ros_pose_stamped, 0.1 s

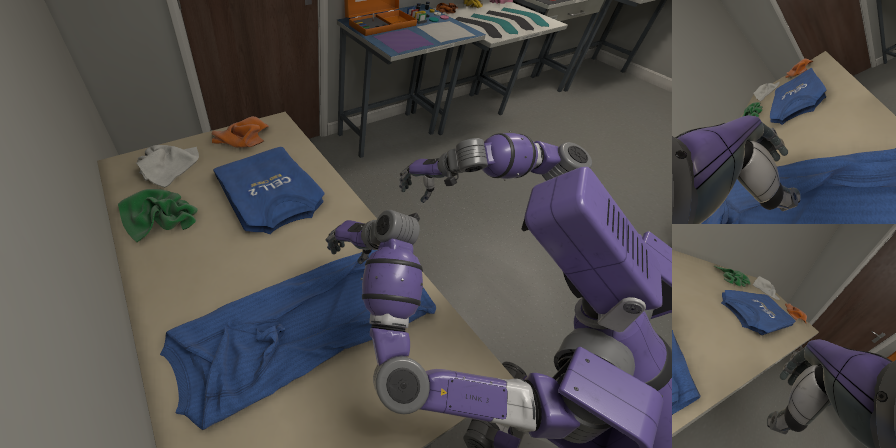R 650 -149 938, 9 1 -100, 100 1 9, 50, tips 15 14 125, 21 79 126, 4 79 125, -12 79 121. L 650 150 938, 9 0 -100, -100 0 -9, 50, tips 15 -15 124, 21 -80 125, 4 -79 125, -12 -79 122. Base. Camera 291 654 1697, 43 -53 -73, -76 -64 2
right_pose: {position: {x: 0.6500, y: -0.1486, z: 0.9376}, orientation: {x: 0.704, y: 0.709, z: 0.034, w: 0.029}}
right_gripper: {position: 0.0499}
right_thumb: {thumb_x: 0.0147, thumb_y: 0.0144, thumb_z: 0.1248}
right_index: {index_x: 0.0215, index_y: 0.0794, index_z: 0.1258}
right_middle: {middle_x: 0.0039, middle_y: 0.0793, middle_z: 0.1253}
right_ring: {ring_x: -0.0124, ring_y: 0.0794, ring_z: 0.1213}
left_pose: {position: {x: 0.6503, y: 0.1500, z: 0.9379}, orientation: {x: -0.706, y: 0.706, z: -0.030, w: 0.031}}
left_gripper: {position: 0.0496}
left_thumb: {thumb_x: 0.0148, thumb_y: -0.0148, thumb_z: 0.1239}
left_index: {index_x: 0.0212, index_y: -0.0795, index_z: 0.1250}
left_middle: {middle_x: 0.0040, middle_y: -0.0793, middle_z: 0.1251}
left_ring: {ring_x: -0.0123, ring_y: -0.0794, ring_z: 0.1216}
base: {forward: 0.0000, left: 0.0000, turn_left: 0.000}

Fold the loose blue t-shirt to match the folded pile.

right_pose: {position: {x: 0.6501, y: -0.1493, z: 0.9373}, orientation: {x: 0.704, y: 0.709, z: 0.034, w: 0.029}}
right_gripper: {position: 0.0495}
right_thumb: {thumb_x: 0.0146, thumb_y: 0.0147, thumb_z: 0.1248}
right_index: {index_x: 0.0214, index_y: 0.0800, index_z: 0.1258}
right_middle: {middle_x: 0.0039, middle_y: 0.0800, middle_z: 0.1253}
right_ring: {ring_x: -0.0125, ring_y: 0.0792, ring_z: 0.1213}
left_pose: {position: {x: 0.6505, y: 0.1494, z: 0.9379}, orientation: {x: -0.706, y: 0.707, z: -0.030, w: 0.032}}
left_gripper: {position: 0.0492}
left_thumb: {thumb_x: 0.0146, thumb_y: -0.0147, thumb_z: 0.1239}
left_index: {index_x: 0.0209, index_y: -0.0799, index_z: 0.1250}
left_middle: {middle_x: 0.0040, middle_y: -0.0800, middle_z: 0.1251}
left_ring: {ring_x: -0.0124, ring_y: -0.0792, ring_z: 0.1216}
base: {forward: 0.0064, left: -0.0072, turn_left: 0.022}
